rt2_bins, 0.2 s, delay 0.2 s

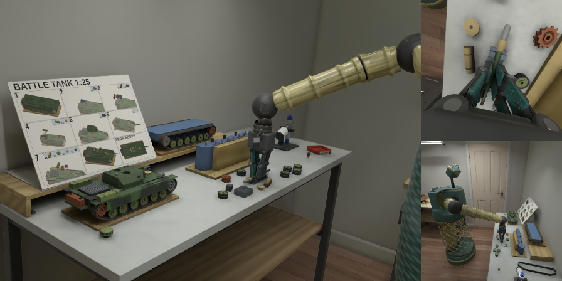R 725 -491 29, 0 0 -100, 100 -5 0, 11. Camera 119 772 512, 52 -81 -26, -83 -55 7

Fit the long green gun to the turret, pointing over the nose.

0 128 129 135 128 128 128 234
